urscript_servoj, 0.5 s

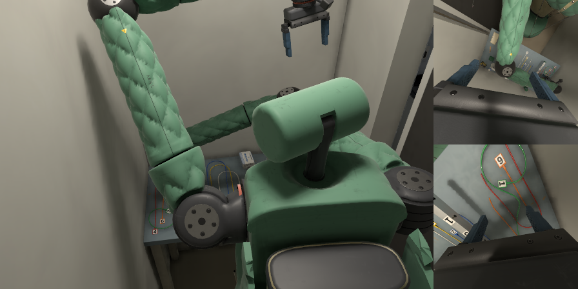R joints 87 -14 -110 80 -91 67 -67, 596 408 118, 0 6 -100, 32 95 5, 82. L joints 141 23 -101 106 -36 82 -87, 528 -89 738, -10 -14 -98, -28 95 -11, 110. Torso joints 770. Camera -442 203 1188, 77 0 -64, -5 -100 -6
servoj([1.5128, -0.2412, -1.9165, 1.3969, -1.5844, 1.1756, -1.1664]) # right
rq_move(64) # right
servoj([2.4532, 0.3987, -1.7565, 1.8439, -0.6285, 1.4311, -1.5142]) # left
rq_move(0) # left
set_torso([0.770])

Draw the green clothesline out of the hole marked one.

servoj([1.5650, -0.2227, -1.8690, 1.4365, -1.5479, 1.2184, -1.1679]) # right
rq_move(50) # right
servoj([2.4530, 0.3994, -1.7566, 1.8427, -0.6280, 1.4323, -1.5150]) # left
